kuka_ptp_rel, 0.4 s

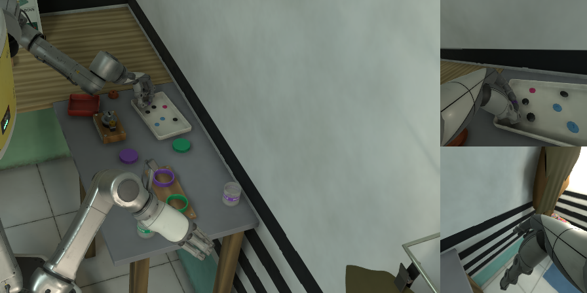R joints 17 37 -26 136 9 -97 94, 570 -240 1014, 32 38 -87, 77 -64 0, 104, tips 9 -10 133, 25 112 135, 7 113 135, -11 113 131. L joints -16 57 -22 115 -3 -58 117, 465 494 810, 37 -21 -91, -50 -86 0, 0, tips 18 -38 123, 19 -63 125, 7 -47 79, -11 -43 70. Torso joints 787. Camera 455 -1177 2162, 12 73 -67, 99 -6 12

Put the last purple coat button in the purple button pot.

L: PTP_REL {A1 -0.02, A2 1.41, A3 -0.14, A4 1.25, A5 0.67, A6 -0.73, A7 0.80}
L: GRIP(0.0)
L: SET_middle({middle_x 0.1, middle_y -0.1, middle_z -2.6})
L: SET_ring({ring_x 0.0, ring_y -0.1, ring_z -2.7})
